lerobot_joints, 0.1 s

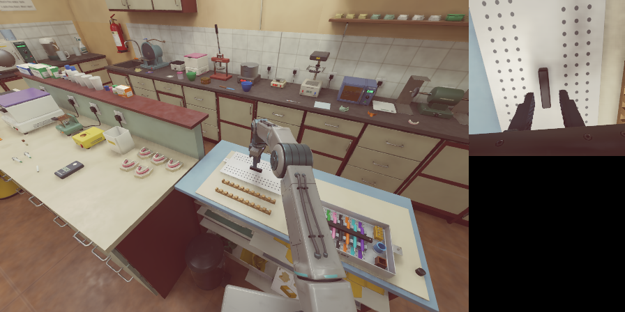R joints -12 64 7 48 -7 69 -55, 734 177 76, 0 0 -100, -95 30 0, 34. Torso joints 554. Base. Camera 7 165 725, 75 14 -64, 18 -98 0
{"j1.pos": -12.0, "j2.pos": 63.5, "j3.pos": 7.1, "j4.pos": 47.8, "j5.pos": -6.9, "j6.pos": 69.1, "j7.pos": -54.8, "grip.pos": 31, "t1.pos": 553.9, "forward.pos": 0.0, "left.pos": 0.0, "turn_left.pos": 0.0}

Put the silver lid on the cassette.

{"j1.pos": -11.9, "j2.pos": 63.8, "j3.pos": 7.1, "j4.pos": 47.9, "j5.pos": -6.9, "j6.pos": 68.6, "j7.pos": -54.8, "grip.pos": 31, "t1.pos": 553.8, "forward.pos": 0.0, "left.pos": 0.0, "turn_left.pos": 0.0}
